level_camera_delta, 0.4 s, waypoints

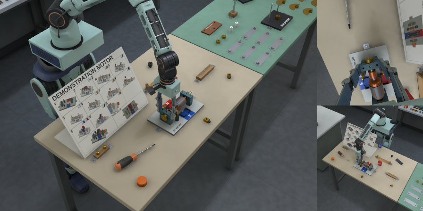R 35 1224 1194, 0 100 1, -79 -1 61, 59. Base. Camera 1301, 0 71 71, 100 0 0

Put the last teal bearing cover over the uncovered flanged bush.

R499505499500500500491 B500500500
